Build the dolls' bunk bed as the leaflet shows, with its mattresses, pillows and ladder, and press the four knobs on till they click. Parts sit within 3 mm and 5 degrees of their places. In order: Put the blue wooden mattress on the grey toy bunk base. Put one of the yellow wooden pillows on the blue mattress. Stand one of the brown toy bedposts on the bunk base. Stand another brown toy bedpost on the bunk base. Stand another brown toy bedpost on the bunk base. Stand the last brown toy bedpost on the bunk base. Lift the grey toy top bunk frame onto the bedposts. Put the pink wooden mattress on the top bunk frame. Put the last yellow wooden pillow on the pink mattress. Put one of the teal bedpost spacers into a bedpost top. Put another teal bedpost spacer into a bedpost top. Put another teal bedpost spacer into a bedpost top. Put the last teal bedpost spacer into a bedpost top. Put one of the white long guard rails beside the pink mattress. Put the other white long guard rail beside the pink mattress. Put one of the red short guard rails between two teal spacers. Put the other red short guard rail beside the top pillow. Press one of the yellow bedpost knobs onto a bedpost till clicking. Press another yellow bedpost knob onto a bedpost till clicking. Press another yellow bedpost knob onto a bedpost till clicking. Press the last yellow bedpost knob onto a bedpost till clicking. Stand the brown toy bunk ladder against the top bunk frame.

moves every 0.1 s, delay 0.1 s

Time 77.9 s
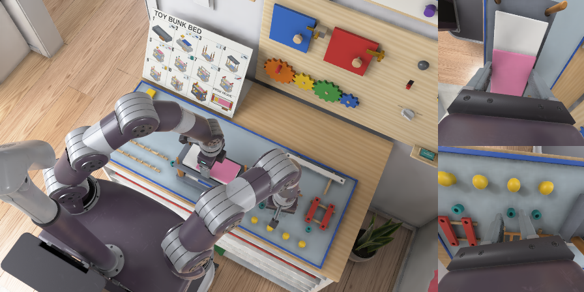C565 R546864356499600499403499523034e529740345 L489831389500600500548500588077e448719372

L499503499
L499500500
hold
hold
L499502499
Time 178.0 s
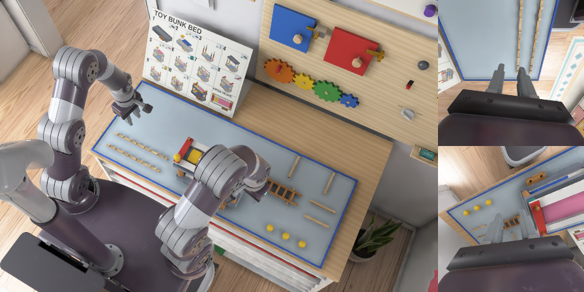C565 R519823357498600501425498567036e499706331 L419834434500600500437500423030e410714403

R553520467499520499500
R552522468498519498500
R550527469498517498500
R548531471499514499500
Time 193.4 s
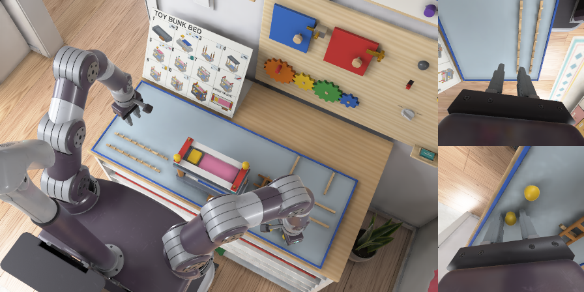C565 R552869336498600499471500596036e537745330 L419833434500600500437500423030e410714403

R500499499501499499475
hold
R499499499500500500500
hold
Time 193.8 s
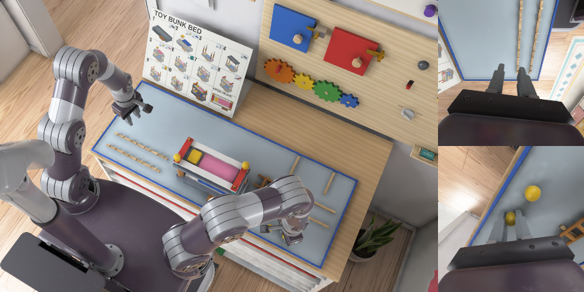C565 R552870336499600500470500596022e537745330 L419833434500600500437500423030e410714403

R499499500
hold
hold
hold
R496486502500499500500
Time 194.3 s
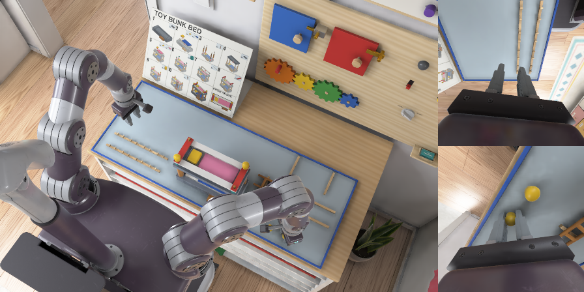C565 R552870336499600500471500596022e537745330 L419833434500600500437500423030e410714403

R490471506500496500500
R480458512500492500500
R470452518500488500500
R463450523500484501500
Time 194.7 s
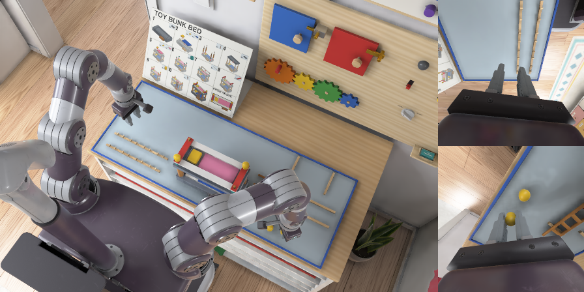C565 R548860339500600500465500594022e531735331 L419833434500600500437500422030e410714403

R459452526500481501500
R457454527500479501500
R456456527500478502500
R456457527500477502500
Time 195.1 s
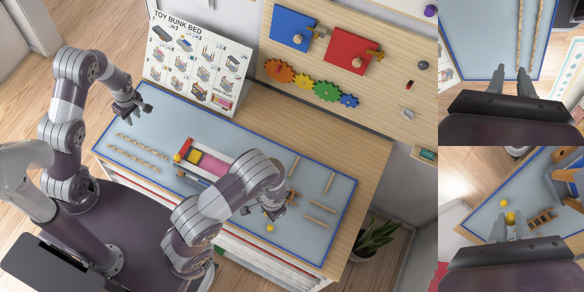C565 R532839349501600499442501582022e512717335 L419833434500600500437500422030e410714403

R456459527500477502500
R460465524500479502500
R466472520500482502500
R475483515500487502500
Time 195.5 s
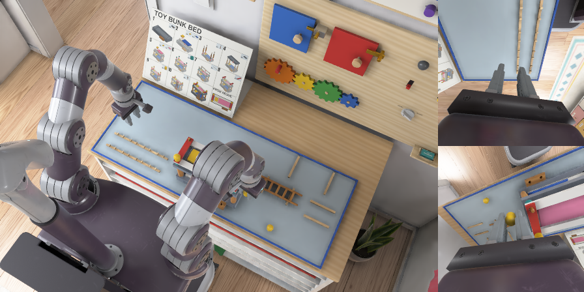C565 R515823360501600499420501559022e495705333 L419833434500600500437500423030e410714403

R483492510500491502500
R491497505501495501500
hold
hold
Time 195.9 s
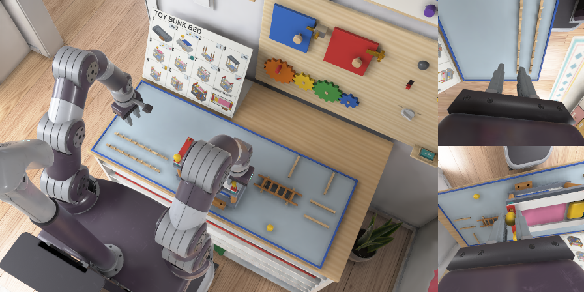C565 R508818365499600499412500547022e490703333 L419834434500600500437500423030e410714403

hold
hold
R500499500
hold
hold
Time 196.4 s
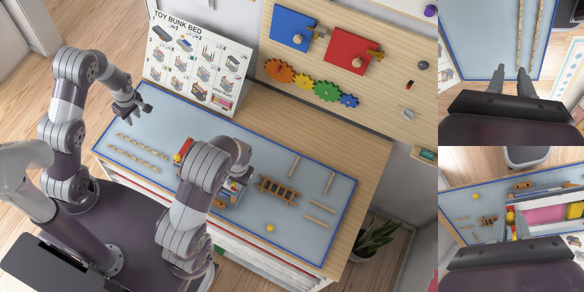C565 R508818365499600499412500547022e490703332 L419833434500600500437500423030e410714403

hold
R499505499
R499510499
R500510500
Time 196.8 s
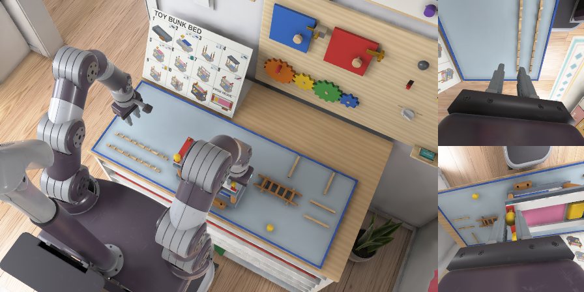C565 R507820365499600499412500547022e490703333 L419833434500600500437500423030e410714403

R500508500
R500507499
R500506499
R500503499
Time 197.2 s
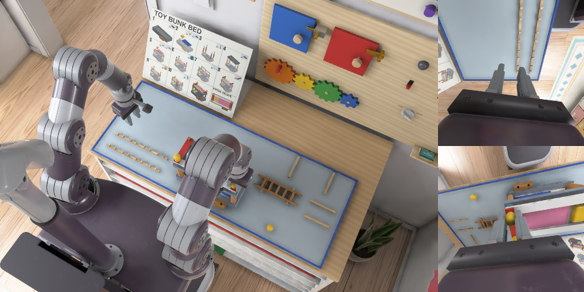C565 R508824366499600499412500547022e491706336 L419833434500600500437500423030e410714403

hold
hold
hold
R499503499
R499506499
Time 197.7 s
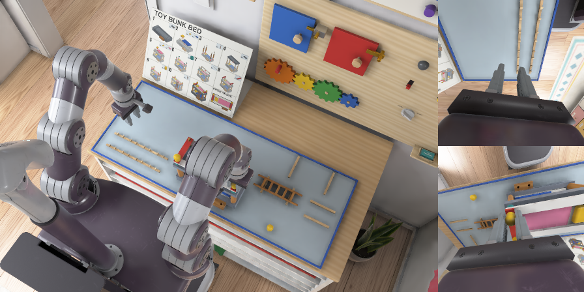C565 R508824366499600499412500547022e492706337 L419833434500600500437500423030e410714403

R500507499
R500505499
R500507499
R500508499
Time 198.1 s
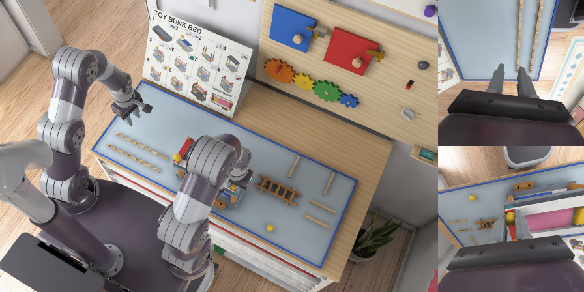C565 R508826366499600500412500547022e492707338 L419833434500600500437500423030e410714403

hold
hold
R499503498
R499499498
R500498499
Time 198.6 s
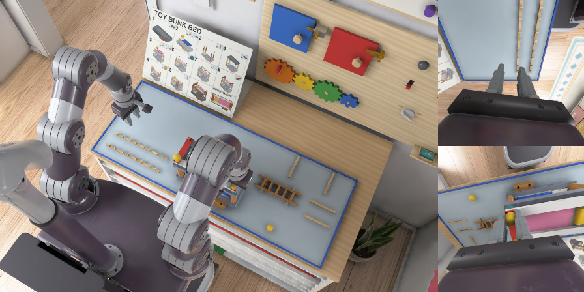C565 R508826366500600500412500547022e492707338 L419834434500600500437500423030e410714403

hold
hold
hold
R499498499500500500511
hold
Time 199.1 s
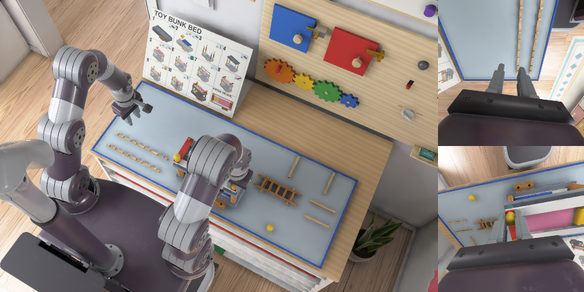C565 R508826366499600499412500547022e492707338 L419833434500600500437500423030e410714403

hold
hold
R500488499
R501475498
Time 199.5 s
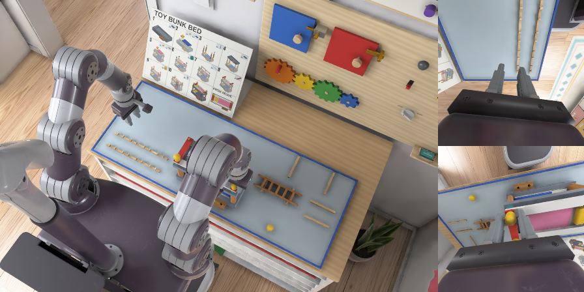C565 R507826366499600499412500547033e492707338 L419833434500600500437500423030e410714403

R508467493500504500500
R517470486500508500500
R527495480500513500500
R534524476499517500500
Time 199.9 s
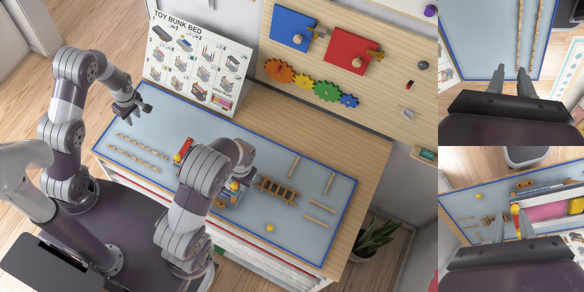C565 R510816364499600500414499551033e489701328 L419833434500600500437500423030e410714403

R536540475499518500500
R536543474499517499503
R534545474499516499500
R531546475500516499500
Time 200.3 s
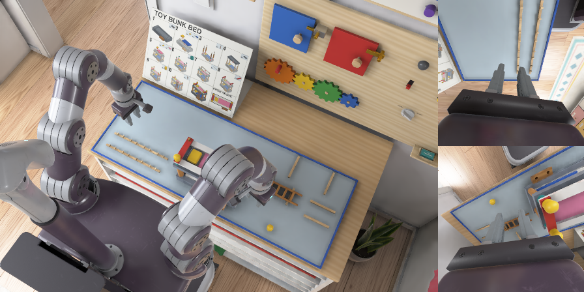C565 R525828353498600499429499571036e503708332 L419834434500600500437500423030e410714403

R526548479500513498500
R522548483500510498500
R515544488500507499500
R508537492500504499500
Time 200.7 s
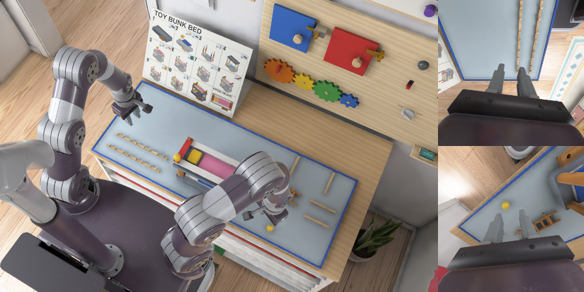C565 R536848345498600500444499583036e520724335 L419833434500600500437500423030e410714403

R503528495
R501520497
R500510499
hold
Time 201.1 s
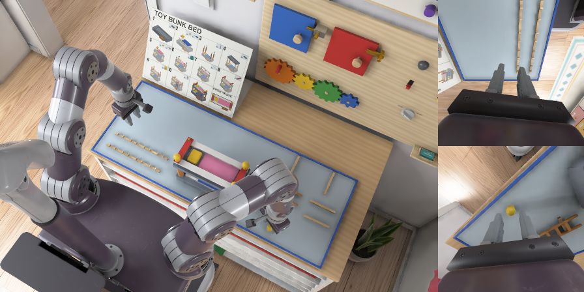C565 R538860343498600500447499585036e527735336 L419833434500600500437500423030e410714403

hold
hold
hold
R499508499500501500500
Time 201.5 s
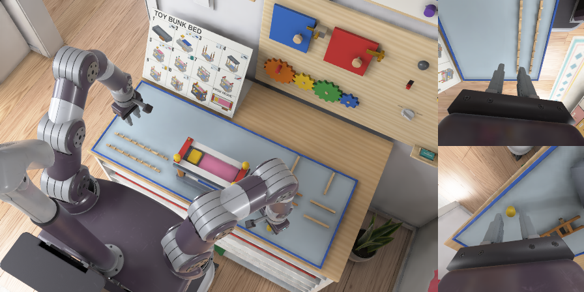C565 R538861343499600500447500585036e528736337 L419833434500600500437500423030e410714403

R500517499
R500519500500501499500e503519502 Le500499500
R500514500e499515500 Le501500501
R499508499e499509501
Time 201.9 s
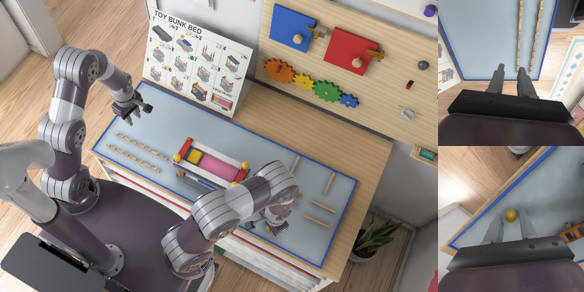C565 R539868343499600500448500585036e529741337 L419833434500600500437500423030e410714403

R499503499e501505501
Re500502501
hold
hold
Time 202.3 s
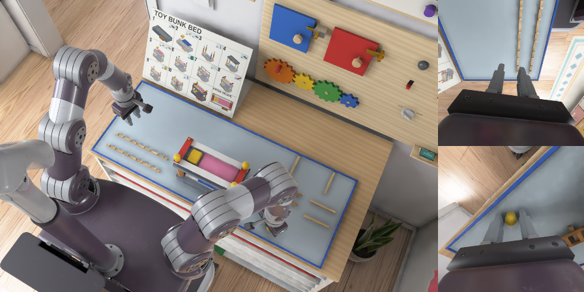C565 R538869343499600499448500585036e529743338 L419833434500600500437500423030e410714403

R499499500500500500475
hold
R500500499
R500500499
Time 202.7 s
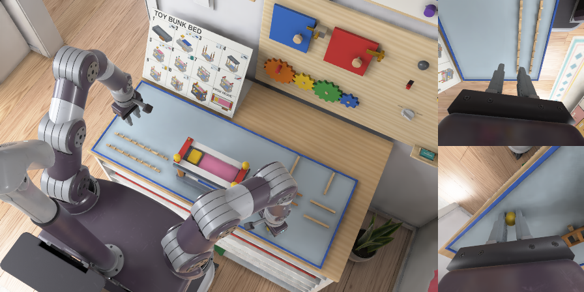C565 R538870343499600499448500585022e529743338 L419833434500600500437500423030e410714403

hold
hold
R499485500
R498468501500499500500
R495451504500497500500
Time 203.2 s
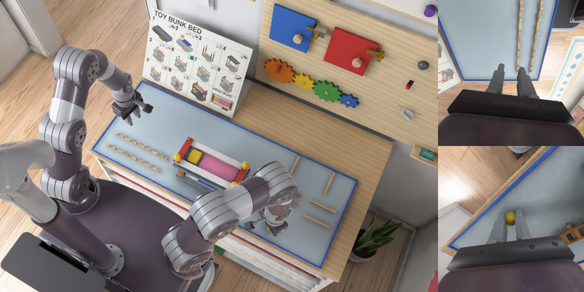C565 R539866343500600500448500585022e528742337 L419833434500600500437500423030e410714403

R491440507500496501500
R486435512500493501500
R481436516500490501500
R475441523500487501500
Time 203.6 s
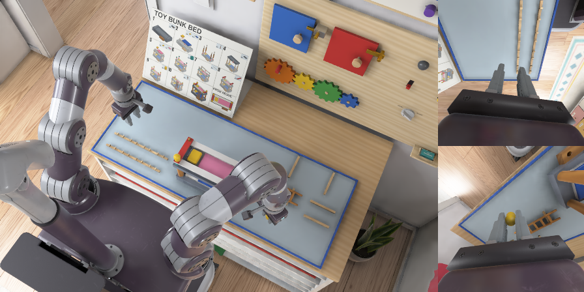C565 R535844346500600500443500582022e516721334 L419833434500600500437500422030e410714403

R469446528500484501500
R463454533500480501500
R458461537500478502500
R454469541500477502500
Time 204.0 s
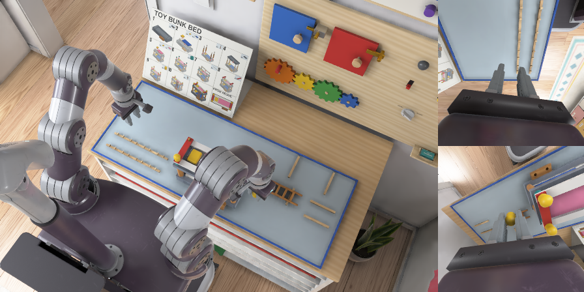C565 R522820359501600499423501564022e497706330 L419833434500600500437500422030e410714403

R451475543500476502500
R450481545500476502500
R449485545500477502500
R449489545501479502500
